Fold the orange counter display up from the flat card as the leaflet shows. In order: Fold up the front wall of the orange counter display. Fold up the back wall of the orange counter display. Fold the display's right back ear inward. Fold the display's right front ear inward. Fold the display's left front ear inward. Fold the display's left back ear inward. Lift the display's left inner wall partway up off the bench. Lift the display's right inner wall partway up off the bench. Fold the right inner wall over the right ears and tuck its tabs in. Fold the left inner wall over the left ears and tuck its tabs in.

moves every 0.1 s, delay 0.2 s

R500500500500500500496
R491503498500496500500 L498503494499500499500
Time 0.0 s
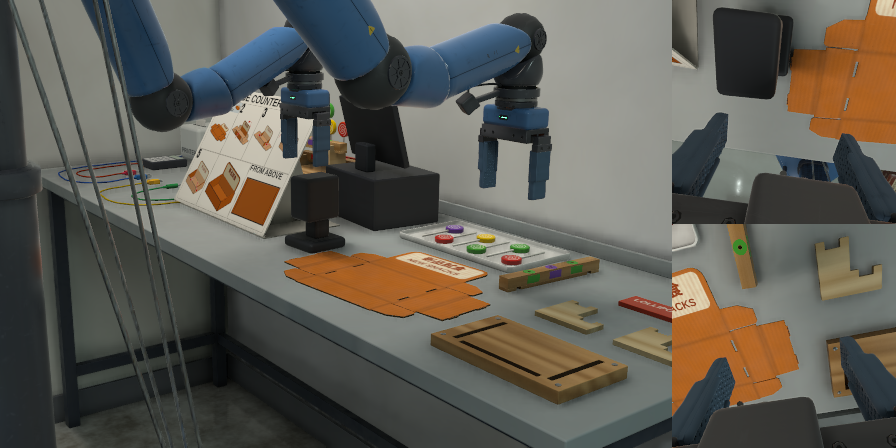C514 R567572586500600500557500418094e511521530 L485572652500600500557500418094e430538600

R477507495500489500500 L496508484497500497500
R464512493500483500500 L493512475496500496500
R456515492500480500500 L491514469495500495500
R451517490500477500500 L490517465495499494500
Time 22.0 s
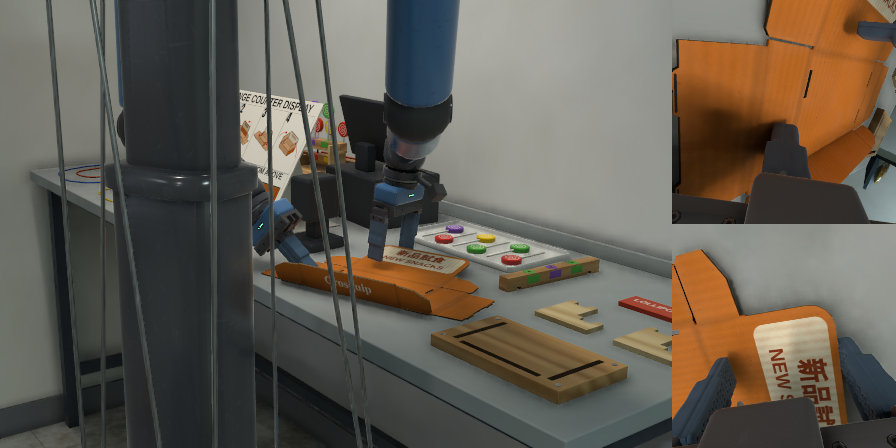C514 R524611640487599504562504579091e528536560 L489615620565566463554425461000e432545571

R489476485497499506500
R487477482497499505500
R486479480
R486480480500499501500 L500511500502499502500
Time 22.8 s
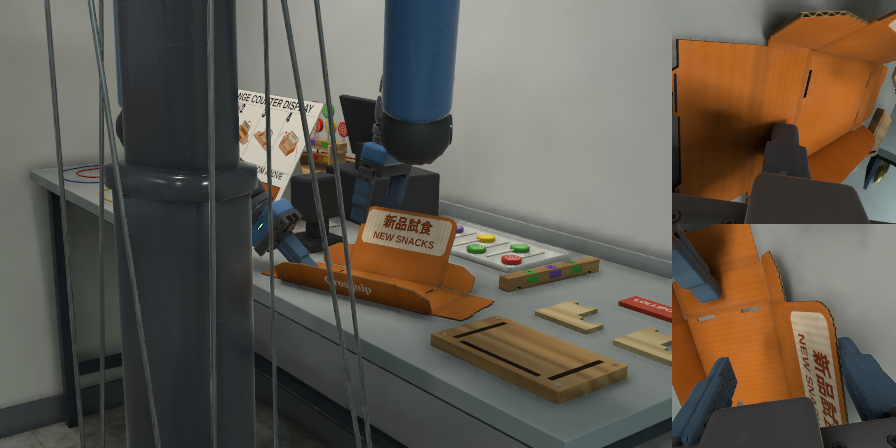C514 R514591625482598508559504581090e526543541 L489615620565566463554425461000e432545571

R476505468505500496500
R477508467503501497500
R478511468502501499500
R479517470
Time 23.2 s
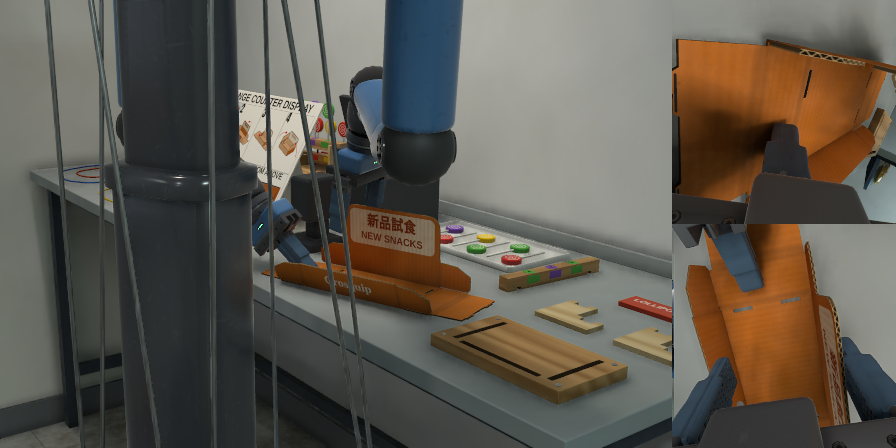C514 R504593611489598516559493581090e525545524 L489615620565566463554425461000e432545571

R481522474
R486521481
R491517488
R495511494
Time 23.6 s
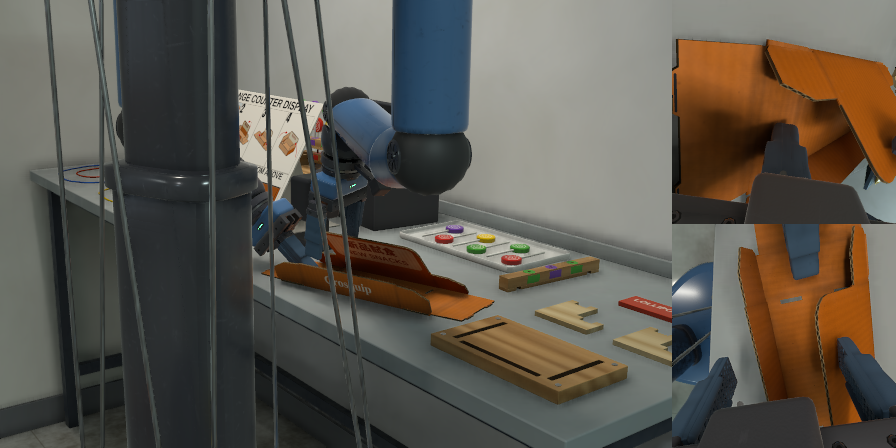C514 R496600599489598518559491580091e528545513 L489615620565566463554425461000e432545571

R499505498
R506491509498500501500
R514478520
R520475531500500500500
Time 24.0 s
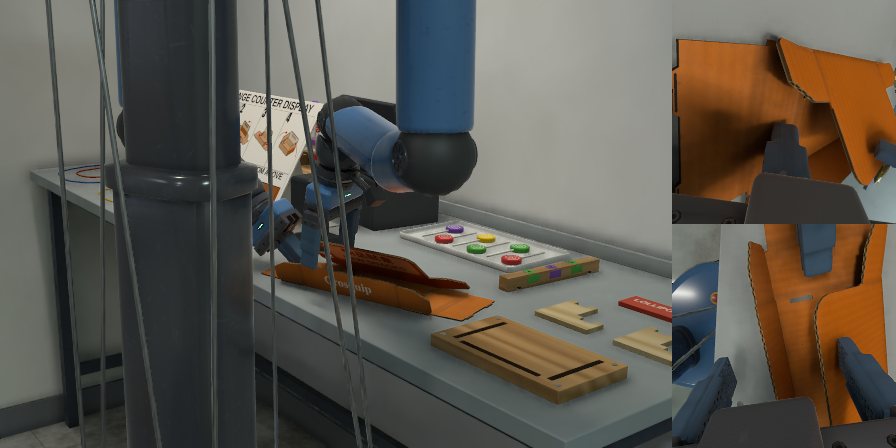C514 R497600599490598519559490580090e528545513 L489615620565566463554425461000e432545571

R524479537501500499500
R525484537501501499500
R522488532501501499460
R515484513501501498460
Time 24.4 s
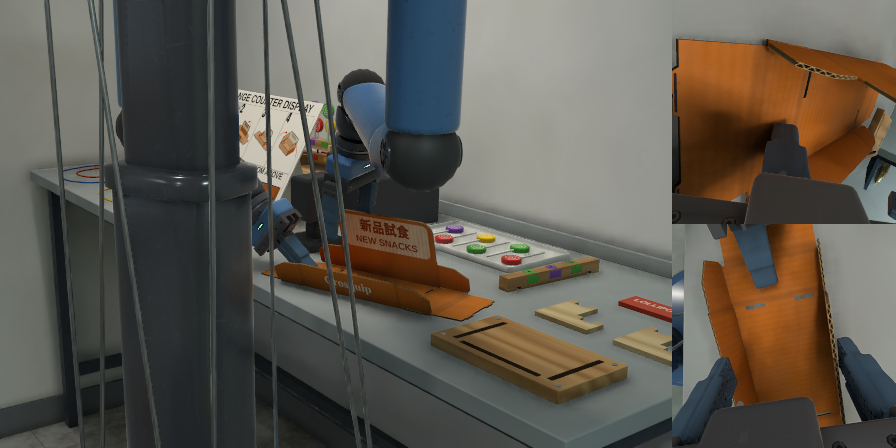C514 R507590613491597520559489580090e525545524 L489615620565566463554425461000e432545571

R509478494502502499460 L500509500
R514486486502508501500 L500499500
R522496485501515503500 L501490499502499504540
R527501485501519505460 L506490496506500510540
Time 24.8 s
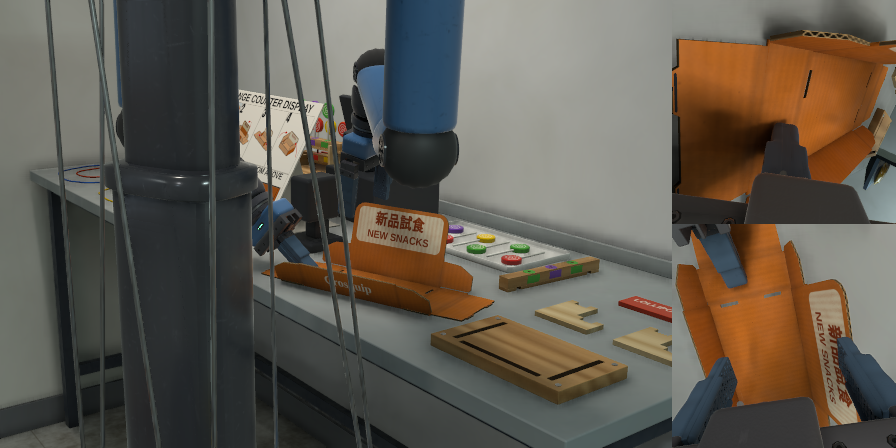C514 R513583613493597524564486576076e526545523 L489615620565567464554426461000e432545570

R528501484501521506460 L512496493511502517540
R529501484501523506460 L516499490513502522540
R530502486501524505468 L517499490514501525540
R530503488501525505500 L518500490515501525529
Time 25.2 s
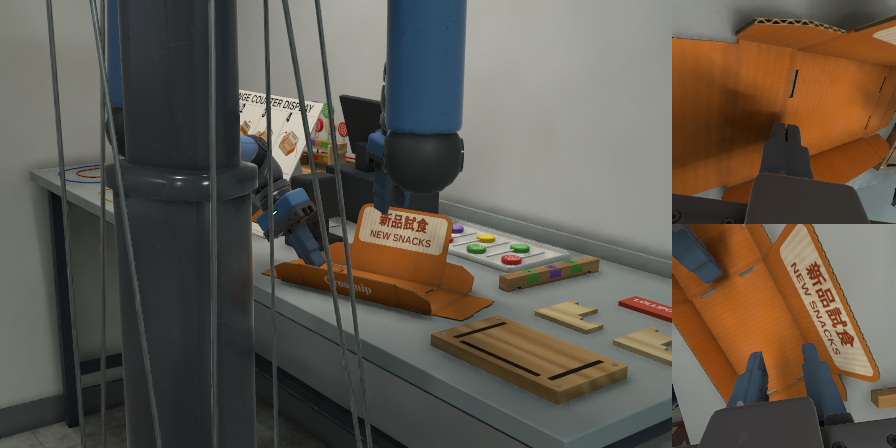C514 R525583607492596527586492551018e525545513 L494612617546585473569447451015e427544566

R530504491501526505500 L519501490515501525500
R531507494501526505500 L519502490513501523500
R532509497501527505500 L516503491511500519500
R533514500501528505500 L510507495507500511500
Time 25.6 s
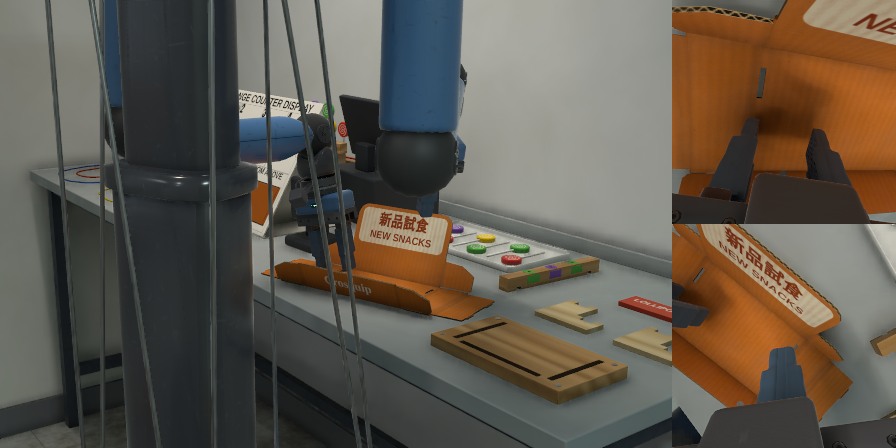C514 R539585602496595531599500514000e523544507 L502613612510599494581488442044e429545573

R533518503501527505500 L503511498502500504500
R529521505501525504500 L499514499
R523524506500524503500 L499515500
R515527505500521503500 L499511501
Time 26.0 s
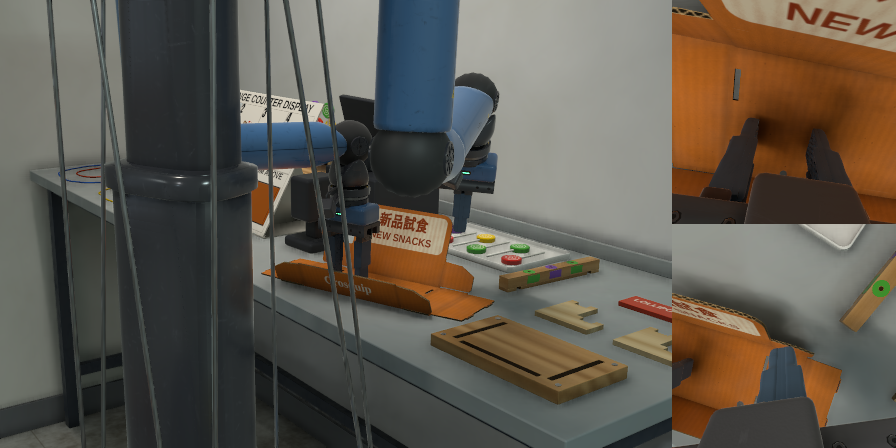C514 R553593603502594533596508473000e522544510 L504617611500600500581501442043e434545576

R509531504500517504500
R505535503500514504500
R503535502500511503500 L499511500
R501522501500506501500
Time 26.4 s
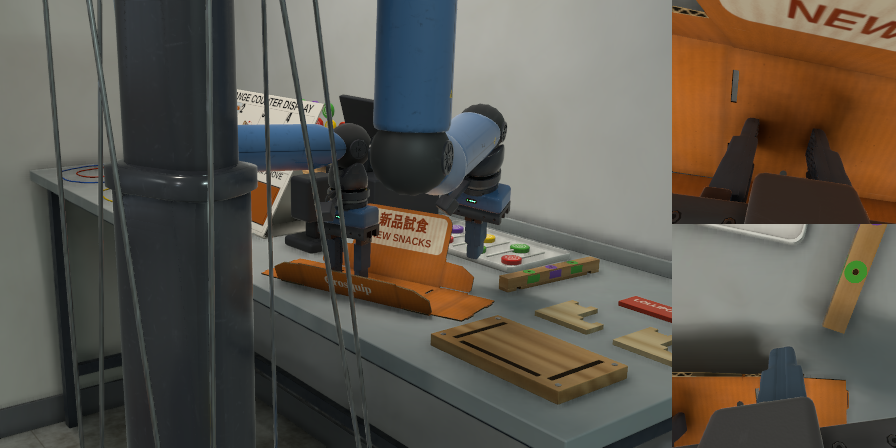C514 R558606604505594532584513447000e522545513 L504617611500600500581500442044e434545576

hold
hold
hold
hold
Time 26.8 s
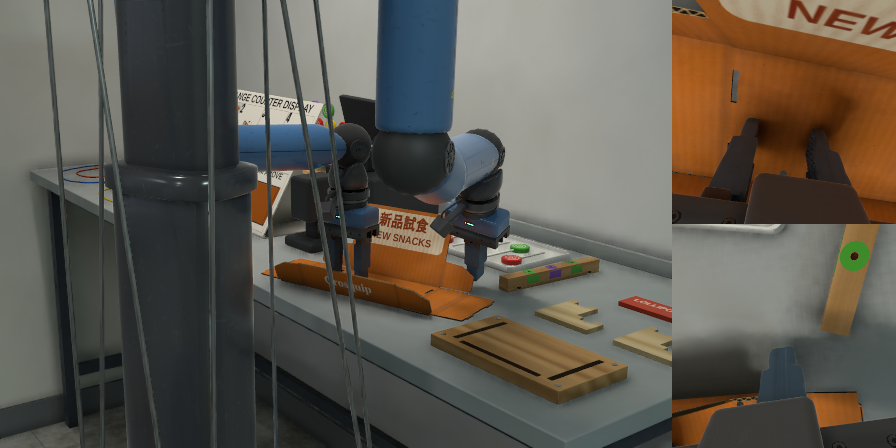C514 R558612604506594532581514443000e523545513 L504617611500600500581500442044e434545576

hold
R502501502
R502501503
R502501503
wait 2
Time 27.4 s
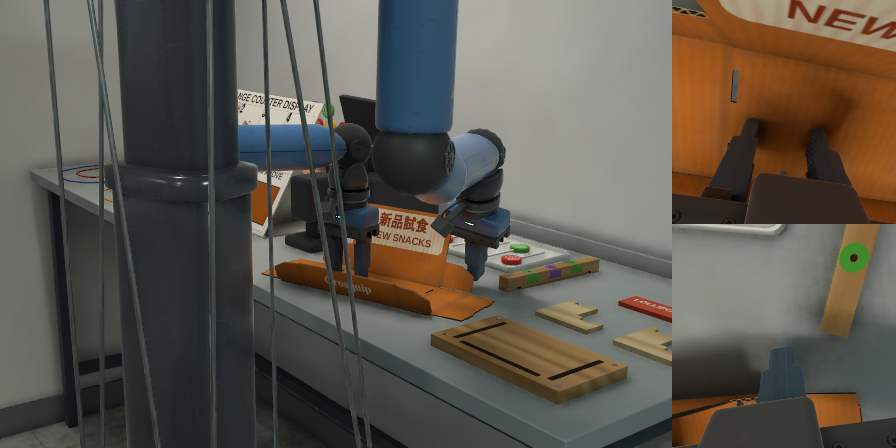C514 R558612605506594532581514443000e523545514 L505617611500600500581500442044e434545576

R492501490
R481502479500501501500
R471503477501501503500
R464503482503500505500
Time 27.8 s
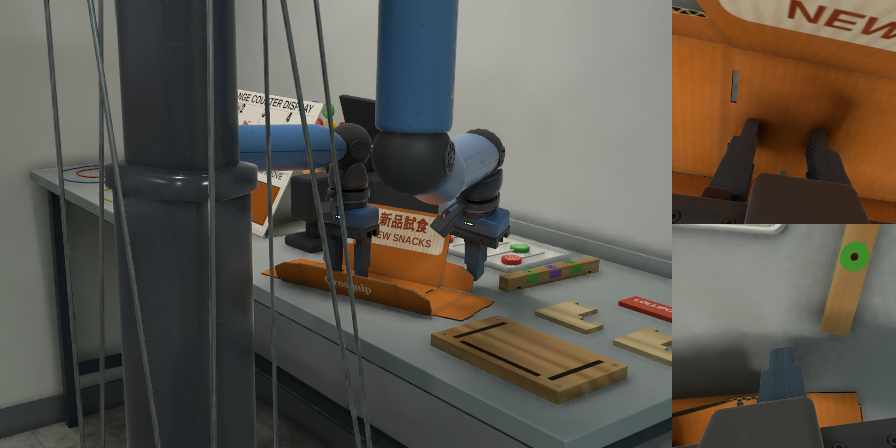C514 R556612602507594532581514443000e521544508 L505617611500600500581500442044e434545576

R461503498504499506500
R463503514503500505500
R473502525502500503500
R484501529
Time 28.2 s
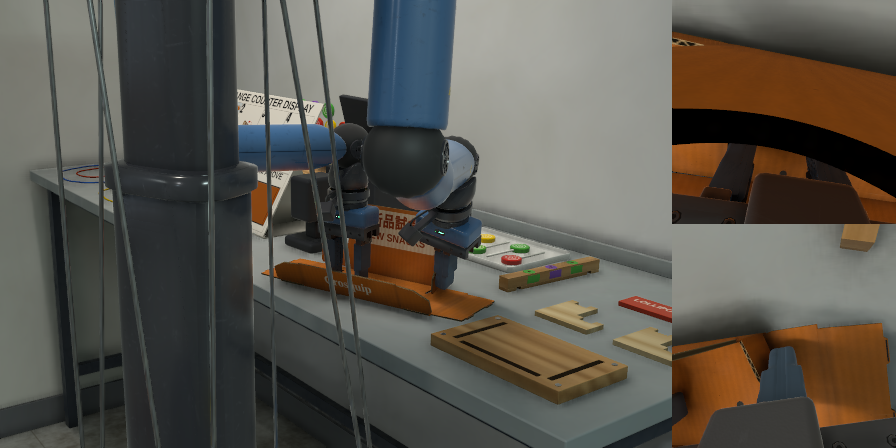C514 R540613597500593536579522443000e522543500 L505617611500600500581500442044e434545576

R493501520
R501501506499500501500
R513499483495499502500
R523498462491498502500
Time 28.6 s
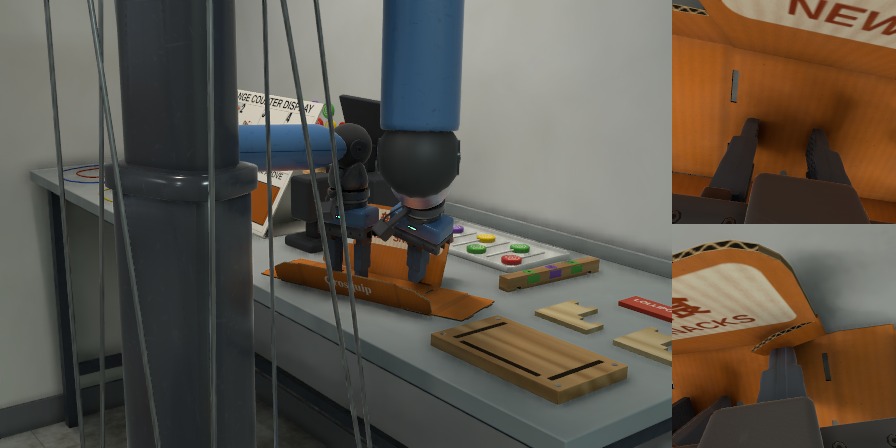C514 R533613606499593537579524443000e524544506 L505617611500600500581500442044e434545576

R527498454488498499500
R527499452486498497500
R520500449486499496500
R509500448486499497500
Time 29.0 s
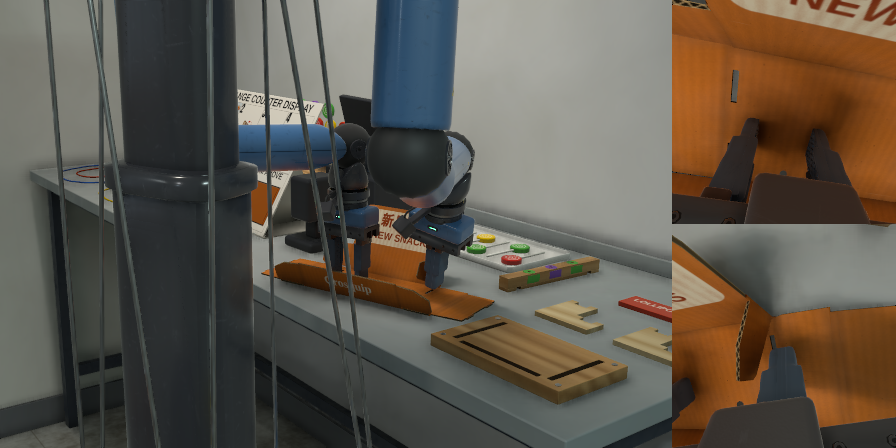C514 R543612589498597524580516443000e519543500 L505617611500600500581500442044e434545576

R494501450487499499500
R481501457490500502500
R470501474495500504500
R467501493500500505500
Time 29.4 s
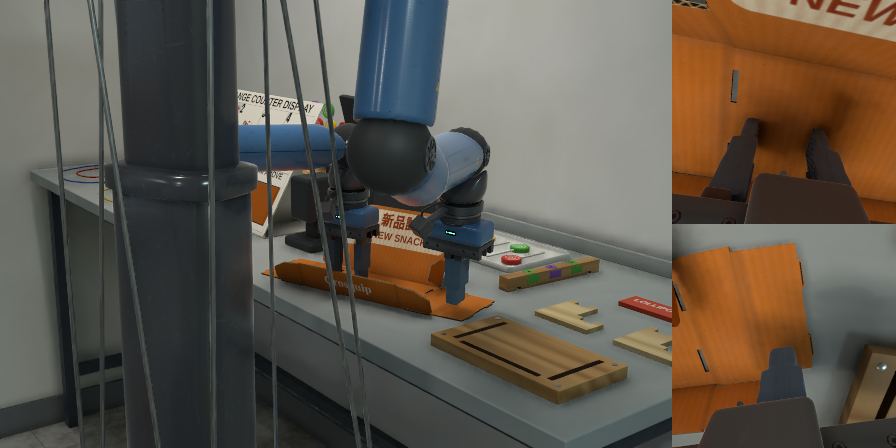C514 R543612567500600505581503442000e514539490 L505617611500600500581500442044e434545576

R481501515504500507500
R498501531505500508500
R506501541504500507500
R504502544504500506500
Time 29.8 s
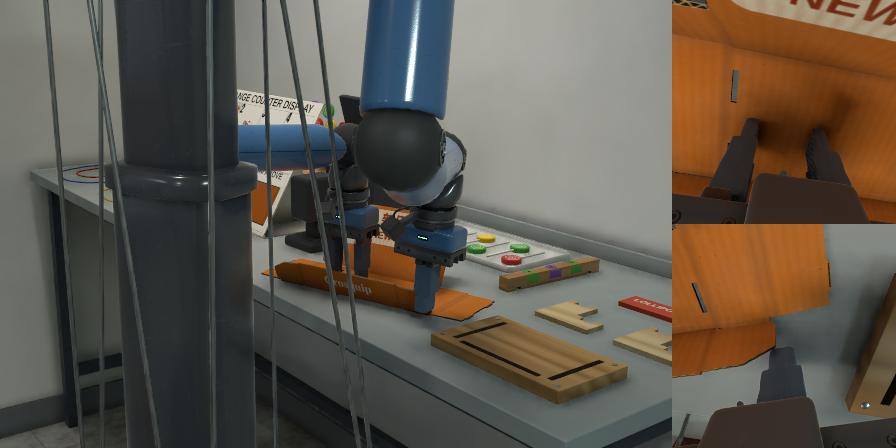C514 R532612567491599507581511442000e517539489 L505617611500600500581500442044e434545576

R491502540504500506500
R477502533504500505500
R469502520
R470501509501500501500
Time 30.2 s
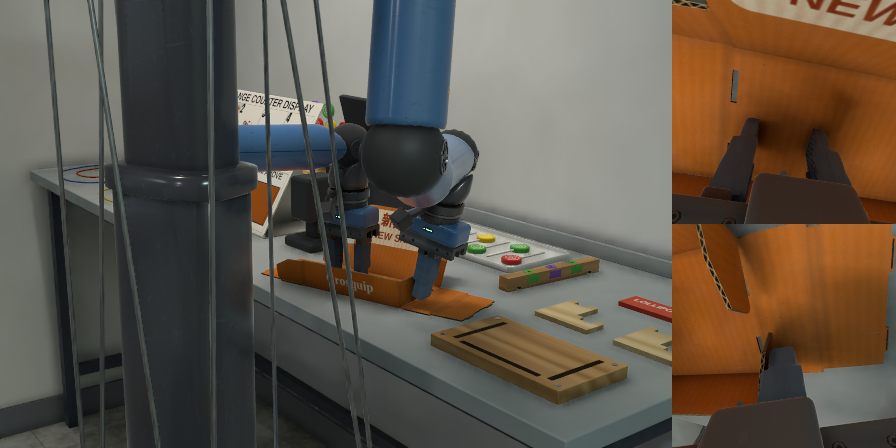C514 R530613584482598513579522443000e521543501 L505617611500600500581500442044e434545576

R481501501
R494501502500500500500
R505500512498500494500
R512499522495501489540
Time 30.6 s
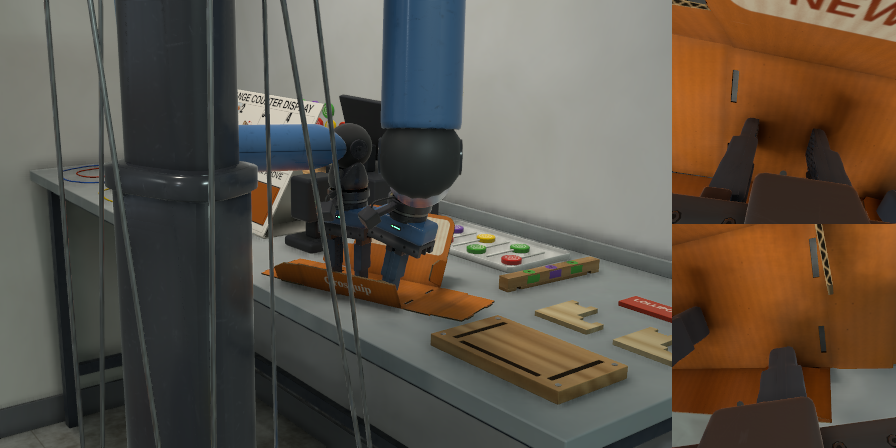C514 R520613587481597514579523444000e524543501 L505617611500600500581500442044e434545576

R513500527492501489540
R511502524490500491540 L499509501500500500460
R505505513493499494540 L499499501500500500460
R500509502497500497540 L497489502500500500460
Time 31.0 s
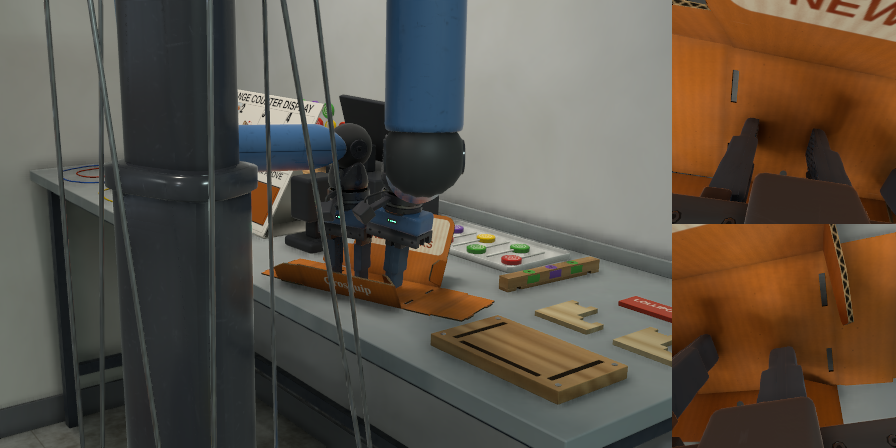C514 R524613596496600505581507442000e526545516 L505617611500600500581500442044e434545576

R499514498499500499535 L485485510499500498466
R499515498 L471489518497500496500
R499512497 L462494523496500495500
L459497525496500494500
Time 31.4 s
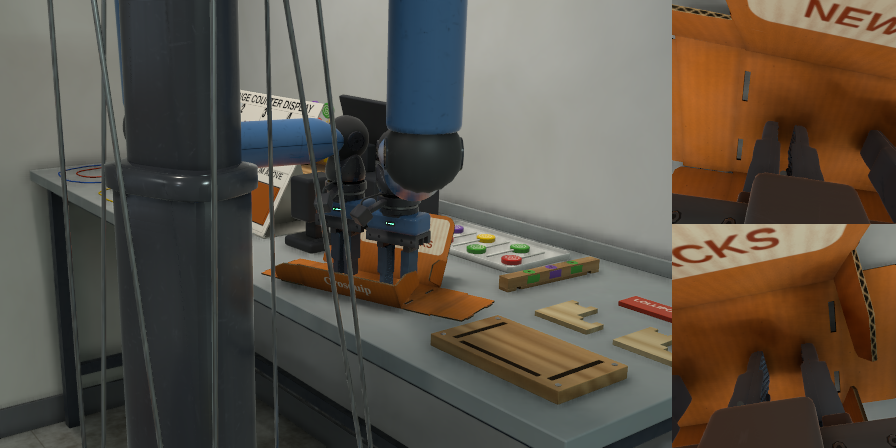C514 R524616599500600501581501442043e526545520 L500612614502600499581498442000e429545574

L461498523495500495500
L466499518495501496500
L480500510497501497500
L493500503
